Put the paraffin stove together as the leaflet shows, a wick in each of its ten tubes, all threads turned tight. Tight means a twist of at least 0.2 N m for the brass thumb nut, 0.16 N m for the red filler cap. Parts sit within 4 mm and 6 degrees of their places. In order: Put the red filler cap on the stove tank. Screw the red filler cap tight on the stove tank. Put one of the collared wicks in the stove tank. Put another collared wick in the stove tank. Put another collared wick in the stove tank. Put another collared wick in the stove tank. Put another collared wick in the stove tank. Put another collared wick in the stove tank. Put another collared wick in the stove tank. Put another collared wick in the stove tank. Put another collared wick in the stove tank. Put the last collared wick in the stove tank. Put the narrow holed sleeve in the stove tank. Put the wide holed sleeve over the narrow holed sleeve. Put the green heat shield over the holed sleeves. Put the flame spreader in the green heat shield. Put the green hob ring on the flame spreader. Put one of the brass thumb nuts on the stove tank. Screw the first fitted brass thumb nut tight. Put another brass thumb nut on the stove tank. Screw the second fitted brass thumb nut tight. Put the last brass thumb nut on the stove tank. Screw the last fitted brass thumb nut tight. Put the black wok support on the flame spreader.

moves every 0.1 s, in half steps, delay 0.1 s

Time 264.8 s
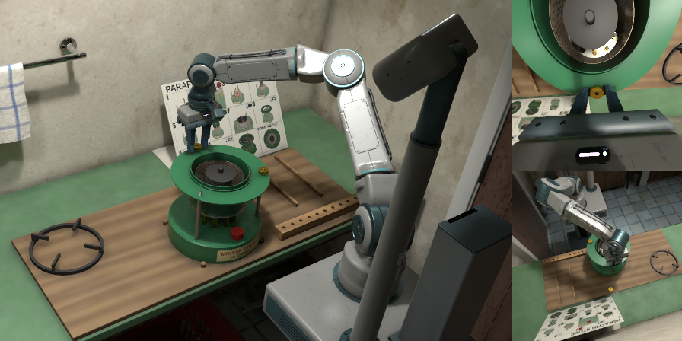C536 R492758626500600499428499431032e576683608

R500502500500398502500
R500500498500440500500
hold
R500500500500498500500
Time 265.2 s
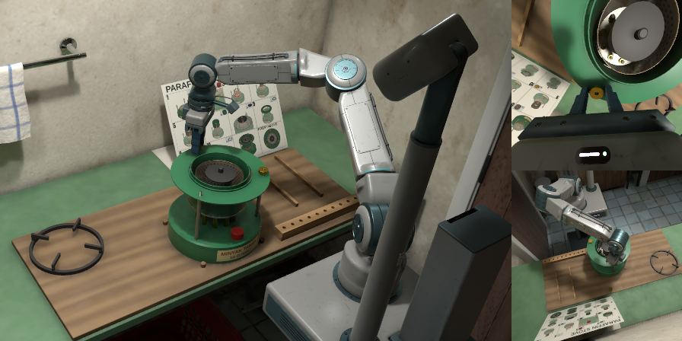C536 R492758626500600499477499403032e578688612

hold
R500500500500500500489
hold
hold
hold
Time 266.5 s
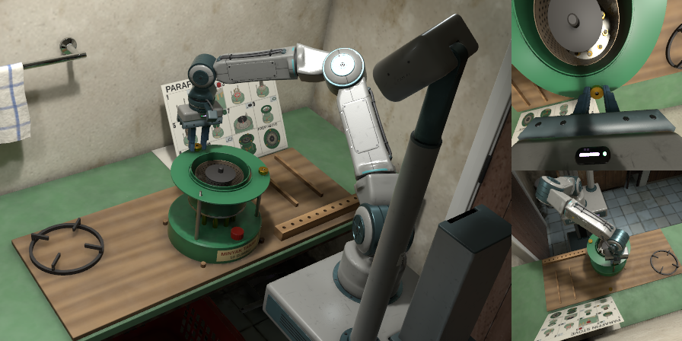C536 R492759626499600499406499465024e576681607

R502500502500616498500
R502500502500616500500
R504498501500616498500e486478476
R504498501500616498500
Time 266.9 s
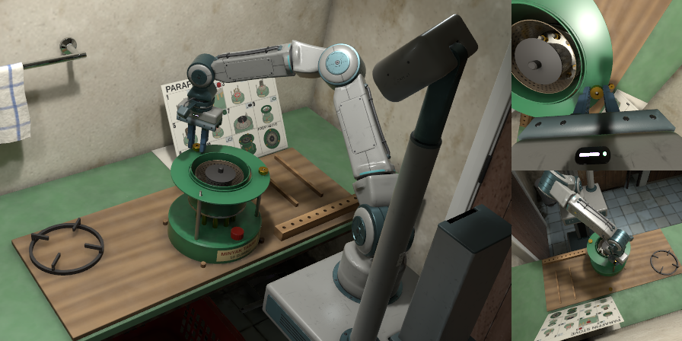C536 R491759626499600499411500546024e573675601

R504498501500616498497
R504498501502616498500
R506498501500616498500
R506498501500616498500e484486474
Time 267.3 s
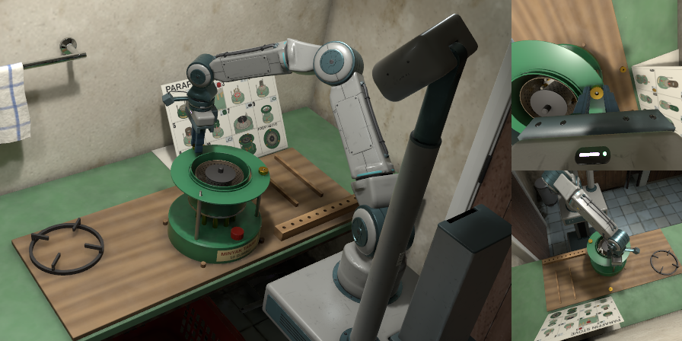C536 R491759626499600499475500597023e569671595

R506498499500618498500
R506498499500618498500
R506498499500616498500
R506498499500616498500
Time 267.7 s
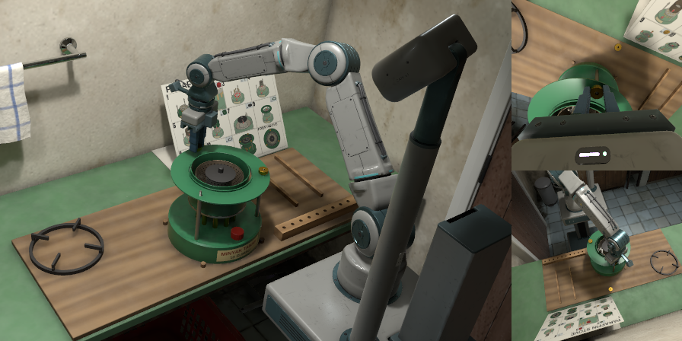C536 R491759627499600500556501583023e565668590

R506498499500616498500
R506498499498616498500e483492480
R506498499498616498500
R504498499500616498500
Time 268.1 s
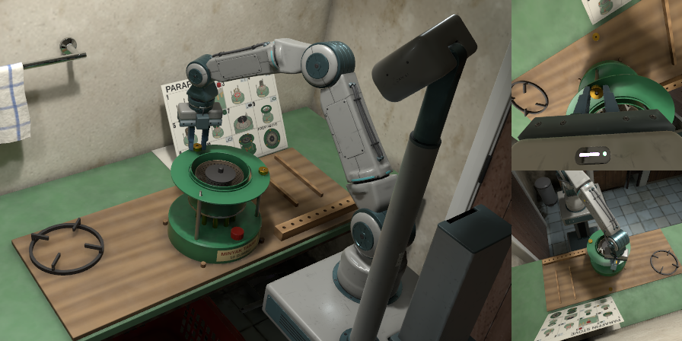C536 R491759627499600500599501515023e561666584

R504498499500616498500
R504498499500616498500
R504498499500616500500
R504498499500616500500e485498480
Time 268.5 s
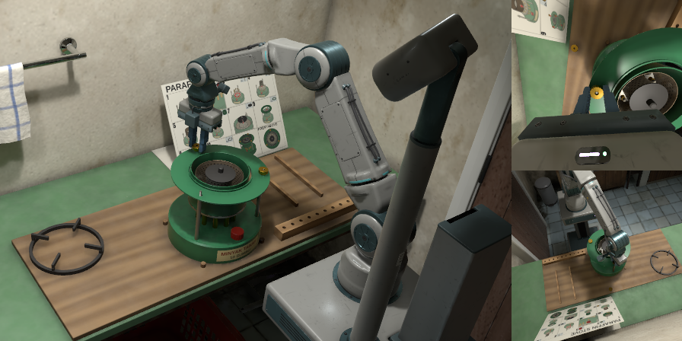C536 R492759627499600499577500436023e557665579

R504498499500616498500
R502498500500616498500
R502498502500602498500
R502498502500560500500
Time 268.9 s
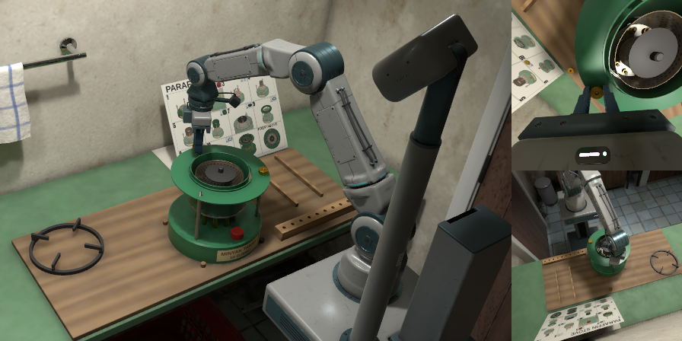C536 R492759626500600499504499400023e553664575

hold
hold
R502498502502500500509
hold
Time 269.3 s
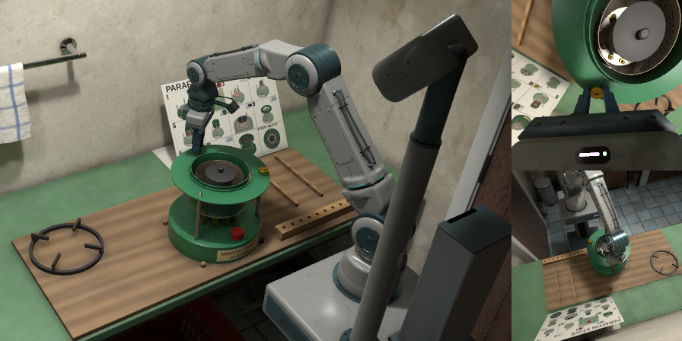C536 R492759626499600499477499403023e552664573

hold
hold
R500500498500496498500
R500500500500466498500
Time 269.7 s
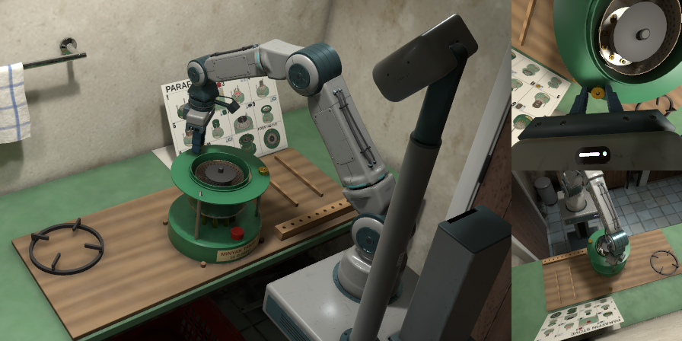C536 R492759627499600500477500403032e552664573

R500500500500422500500
R500500500498392500500
R500500500498384500500e525500529
R500500500500384500500
